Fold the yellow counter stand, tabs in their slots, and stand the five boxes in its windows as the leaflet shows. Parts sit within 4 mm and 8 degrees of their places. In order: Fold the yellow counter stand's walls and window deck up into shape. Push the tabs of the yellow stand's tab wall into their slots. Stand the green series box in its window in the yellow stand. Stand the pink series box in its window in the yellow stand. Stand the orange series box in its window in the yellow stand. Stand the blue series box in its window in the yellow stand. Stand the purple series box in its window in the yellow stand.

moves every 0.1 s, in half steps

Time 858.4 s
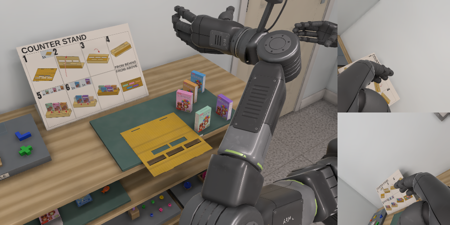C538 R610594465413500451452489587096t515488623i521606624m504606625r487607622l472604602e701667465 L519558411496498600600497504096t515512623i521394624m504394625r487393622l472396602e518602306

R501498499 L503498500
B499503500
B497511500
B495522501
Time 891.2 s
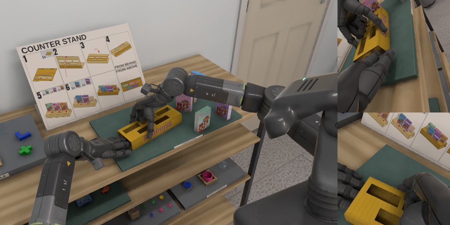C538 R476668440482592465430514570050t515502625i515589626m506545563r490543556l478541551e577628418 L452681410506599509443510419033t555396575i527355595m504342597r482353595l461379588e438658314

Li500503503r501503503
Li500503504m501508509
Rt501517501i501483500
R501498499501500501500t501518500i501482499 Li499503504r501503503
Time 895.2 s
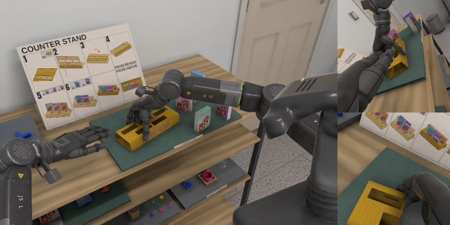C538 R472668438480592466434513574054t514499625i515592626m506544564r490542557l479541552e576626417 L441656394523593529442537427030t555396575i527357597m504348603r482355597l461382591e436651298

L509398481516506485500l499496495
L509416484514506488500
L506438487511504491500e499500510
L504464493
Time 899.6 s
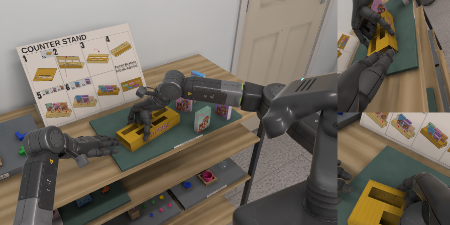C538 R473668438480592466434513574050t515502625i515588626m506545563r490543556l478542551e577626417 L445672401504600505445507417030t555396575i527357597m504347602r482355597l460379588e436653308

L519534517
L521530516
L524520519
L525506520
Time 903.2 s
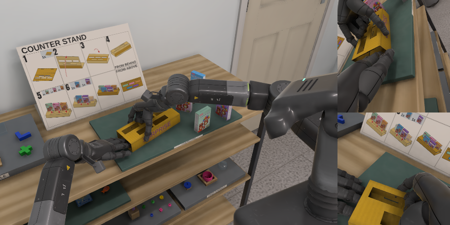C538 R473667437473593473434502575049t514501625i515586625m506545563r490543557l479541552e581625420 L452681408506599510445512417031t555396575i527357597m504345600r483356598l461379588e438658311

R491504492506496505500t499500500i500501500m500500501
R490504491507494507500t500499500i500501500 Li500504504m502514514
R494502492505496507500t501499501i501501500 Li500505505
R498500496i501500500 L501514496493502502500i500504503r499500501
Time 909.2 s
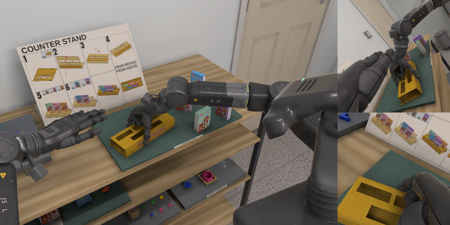C538 R473669435474593472431503573051t516501626i515590627m506545562r490543556l478542551e581626420 L444640389530587538445549432030t555396575i527357597m504347602r483358601l461379588e436647293

R503504497t500514500 Ll500501500
R503504497
R504504496501500501500 Lr500501500l499498497
Lr499497496l499496495
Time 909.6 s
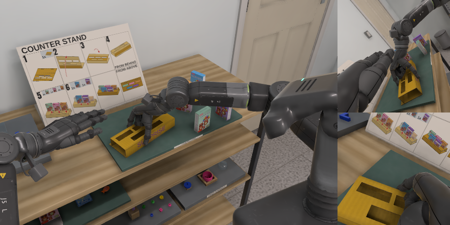C538 R473669435474593472431503573050t516502625i515590626m506545562r490543556l478542551e582626420 L443640389530587538445549432030t555396575i527357597m504347602r483360603l461381590e436647293

R504502496
hold
hold
Lr500497496
R503502497499500499500
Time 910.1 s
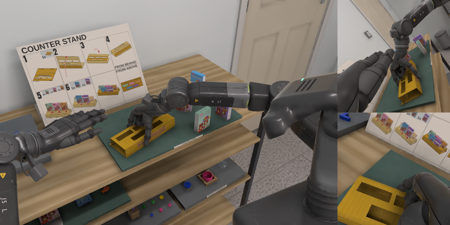C538 R473669435474593472431503573050t516502625i515590626m506545562r490543556l478542551e582625420 L443640389530587538445549432030t555396575i527357597m504347602r483358601l460380588e436647293

R503504497
R503504497497500497500
hold
hold
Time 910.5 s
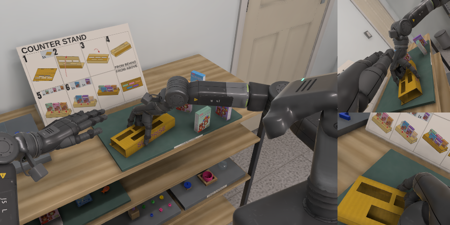C538 R473669435476593471431504573050t516502625i515590626m506545562r490543556l478542551e581625420 L443640389530587538445549432030t555396575i527357597m504347602r483358601l460380588e436647293

hold
Rt499506501i500493501
R503500497t500501500i500499500
R503496497t500499500i500501500
R503490497t500499500i500501500
R503480497t500498500i500502500
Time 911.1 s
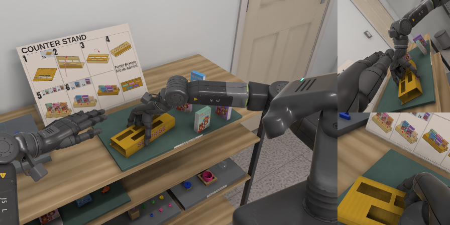C538 R473668435476593471431505573054t516500625i515592626m506545562r490543556l478542551e581625420 L443640389530587538445549432030t555396575i527357597m504347602r483358601l460379588e436647293

R503470497t500497500i500502500
R504464498t500490498i500510498m500499504r500498504l500499502
R506462500t500495499i500506499m500499506r500499504l500498505
R517468505499500501500t499494499i500507499r500498507l500499504
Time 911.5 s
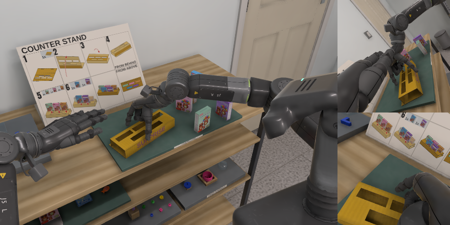C538 R474662434476593471431505573064t516493624i515600625m506544567r490542559l478540554e581622419 L443640389530587538445549432030t555396575i527357597m504347602r483358601l460379588e436647293

R533474508496502504500t499504500i500496500m500500509r500499508l501499506
R562480515493502510500t500510500i500490500r500499506
R583480521489502515500t500512500i500487500
R599480528488502516500t500511500i500488500
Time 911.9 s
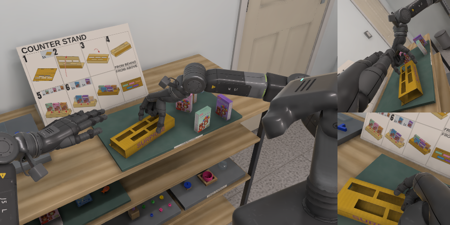C538 R486658438469589467432504573049t515503624i515589625m506544574r490540566l479539559e594622425 L443640389530587538445549432030t555396575i527357597m504347602r483358601l460379588e436647293

R605480530487502518500t500512500i500488500
R606480529487502518500t500512500i500487500
R605480527487504518500t500511500i500488500e611524512
R605478527487504518500t500510500i500489500e612522502
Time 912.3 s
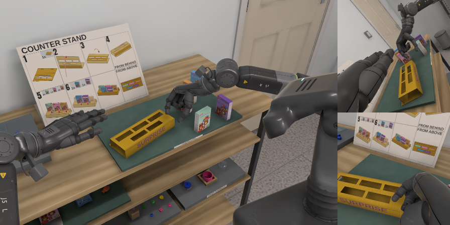C538 R506653444457581460434501575028t515516625i515574625m506544575r490540566l479539559e618626429 L443640389530587538445549432030t555396575i527357597m504347602r483358601l460379588e436647293

R606480529487502518500t500509500i500495500e607526495 Ll500501500
R603480529487502518500t500499500e599530490
R598484526488502516500t501504499i501492499m500500498r500500499l500500499e587530484 Ll500498497
R579486520491502513500t500503500i500498500m500499500r500499500l500500501e569524484
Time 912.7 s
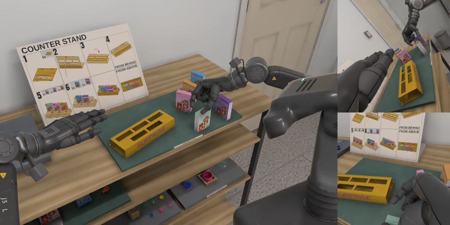C538 R526650449447572455435500576020t515521624i516567625m507544574r490540566l479539559e639632427 L443640389530587538445549432030t555396575i527357597m504347602r483358601l461381590e436647293

R557490514493500510500t500506499i500496499m500500499r500500499l500499500e543516488
R531496507t500511498i501492498m500500498r500500498l500500498
Rt500501500i500502500m499500500r500501500l501500500
Rm500500501r500500501l500500501
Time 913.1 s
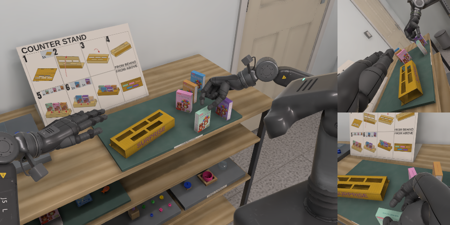C538 R531649451445569453435500576011t515528623i516564624m506544573r490540565l479539558e645634425 L443640389530587538445549432030t555396575i527357597m504347602r483358601l461380589e436647293

Rm500500502
Ri499503501
R500506500
R497520500499500499500t500499500
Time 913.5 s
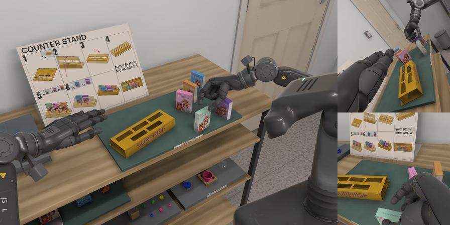C538 R531650451445569453435500576017t515525624i515570626m506544574r490540566l478539560e645634425 L443640389530587538445549432030t555396575i527357597m504347602r483358601l461380589e436647293

R496532499
R499532499
R501524499
R503510500
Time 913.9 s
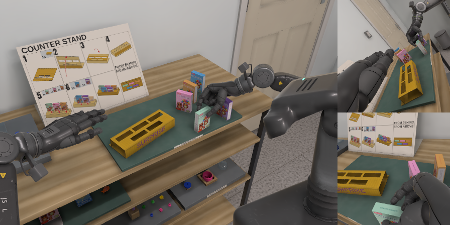C538 R530656451446569453435501576017t515524624i515570626m506544574r490540566l478539560e645637425 L443640389530587538445549432030t555396575i527357597m504347602r483358601l461380588e436647293

hold
hold
Rt500504500i500494499
hold
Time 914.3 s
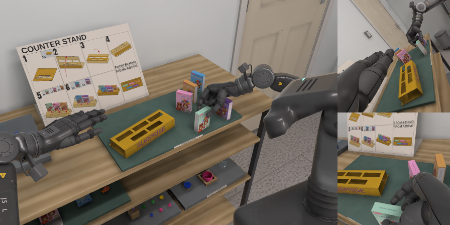C538 R530656451446569453435501576014t515526624i515567625m506544574r490540566l478539560e645637425 L443640389530587538445549432030t555396575i527357597m504347602r483358601l461379588e436647293

Rt500504500i500494500
Rt500504500i500496500
Ri500496500
Rt500503500i501495500
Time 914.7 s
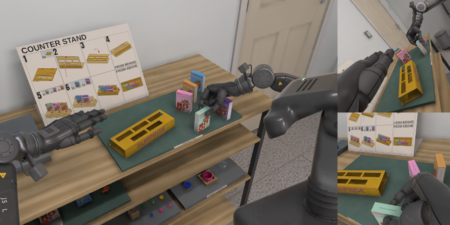C538 R530656451446569453435501576008t515530624i515562625m506544574r490540566l478539560e645637425 L443640389530587538445549432030t555396575i527357597m504347602r483358601l461379588e436647293

Rt500504500
Rt500501500i500499500
Rt500506498i500495498m500500498r500500499l501500499
Rt500510497i501491496m500500497r500500497l501500497
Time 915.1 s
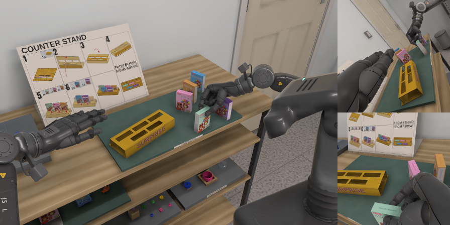C538 R530656451446569453435501576006t515531624i515560625m506544573r490540566l479539559e645637425 L443640389530587538445549432030t555396575i527357597m504347602r483358601l461379588e436647293

R497492497t501511497i502490496 Lr500501500
R485478492500500503500t501511497i502489497m500500497r500500497 Lr500497496
R461466483502498507500m500500497r500500497l501501497
R432464474503498508500m500500497
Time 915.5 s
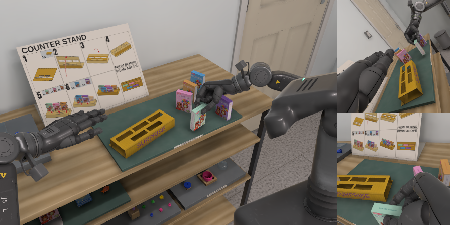C538 R525652449444568453435498576005t515532624i516560625m507544570r490540562l479539556e642636426 L444640389530587538445549432030t555396575i527357597m504347602r483358602l461379588e436647293

R408468465503496511500m500500497r500500497
R396472463503496511500m500500497r500500497l500500498e419486515
R392474461502496513500e414486511
R393474460504496514500m500500497r500501497l500500498
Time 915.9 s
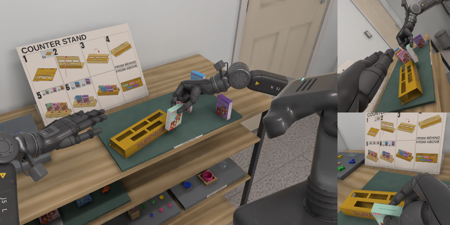C538 R503646442440565452433492573005t515532624i516560625m507544567r490540559l479540553e627633429 L443640389530587538445549432030t555396575i527357597m504347602r483358601l461379588e436647293

R392474459504496514500
R390474460504496514500 Ll500501500
R392480461504496514500t502511497m500501498r499501499l500501499
R393490463504498514500
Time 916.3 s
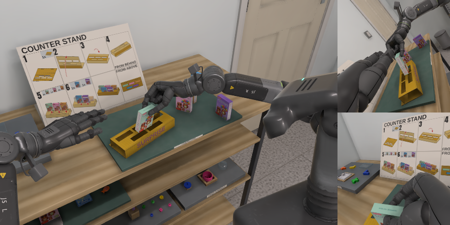C538 R481642434436560452431484571005t515532624i516560625m507545564r490541557l479540552e608633429 L443640389530587538445548432030t555396575i527357597m504347602r483358601l461382591e436647293

R408504470503498511500 Ll499496495
R430514479500498508500m500500499r500502499l500501499
R460516491500500506500
R484508497
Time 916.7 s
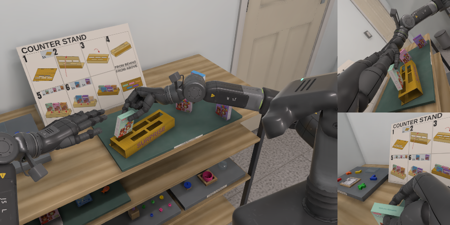C538 R467645430434557451431480570006t516532624i516560625m507545563r490543556l478542551e594636426 L443640389530587538445549432030t555396575i527357597m504347602r483358601l461380589e436647293

hold
hold
hold
hold
R506498497500504503500
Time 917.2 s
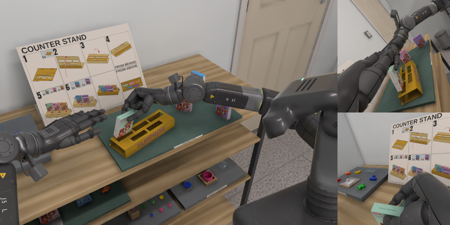C538 R467645430434557452432480570006t516532624i516560625m507545563r490543556l478542551e593636425 L443640389530587538445549432030t555396575i527357597m504347602r483358601l461379588e436647293

R510502495500506503500
R511504497500504503500 Lr500501500
R511506497e506498503 Lr499497496
R510508498e506498503
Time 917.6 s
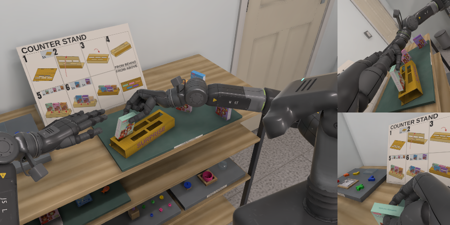C538 R469646430432556453434479572006t516532624i516560625m507545563r490543556l478542551e596635426 L443640389530587538445549432030t555396575i527357597m504347602r483359603l461379588e436647293

R507508498499500499500
R501508501498500496500 Lr500496495
R497506503498500493500
R496506502498500490500
